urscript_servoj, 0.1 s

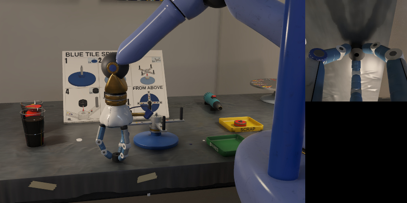R joints -49 54 27 87 -30 47 -71, 275 484 22, 1 -1 -100, -92 38 -1, 24, tips 0 -19 146, 17 10 146, -18 11 146. Torso joints 499. Base. Camera -597 384 395, 97 0 -24, 0 -100 1
servoj([-0.8513, 0.9367, 0.4626, 1.5115, -0.5251, 0.8231, -1.2315])
rq_move(212)
set_thumb([0.000, -0.019, 0.146])
set_index([0.017, 0.010, 0.146])
set_middle([-0.018, 0.011, 0.146])
set_torso([0.499])
set_base([0.000, 0.000, 0.0000])

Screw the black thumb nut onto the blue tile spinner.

servoj([-0.8242, 0.8978, 0.5060, 1.5148, -0.5310, 0.8714, -1.3304])
rq_move(239)
set_thumb([0.000, -0.008, 0.141])
set_index([0.005, 0.003, 0.139])
set_middle([-0.005, 0.003, 0.139])
set_base([0.000, 0.000, 0.0003])
